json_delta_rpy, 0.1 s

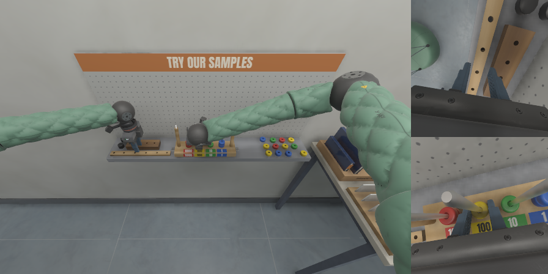R 736 26 51, 57 0 -82, 0 -100 0, 31. L 705 328 59, 0 -1 -100, 100 0 0, 34. Base. Head 0 44. Camera 148 3 668, 71 -1 -70, -1 -100 0

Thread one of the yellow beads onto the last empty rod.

{"right": {"position": {"x": -0.1, "y": 0.0, "z": -0.3}, "grip": 0.42}}
